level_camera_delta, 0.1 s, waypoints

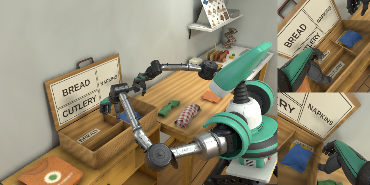R 1 727 1389, -5 100 4, -67 -6 74, 42, tips 15 18 124, 21 75 125, 4 75 125, -12 76 122, -28 78 109. L -130 710 1108, 0 100 0, 57 0 -82, 80, tips 15 1 124, 21 -94 125, 4 -94 125, -12 -95 122, -27 -94 107. Base. Camera 1712, 0 46 89, 100 0 0

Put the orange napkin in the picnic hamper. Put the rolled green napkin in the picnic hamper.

R539496525499509498500t500500500m500500500r500500500l500500500 L518499524500506500499t500500500i500500500m500500500r500500500l500499500 B500500500
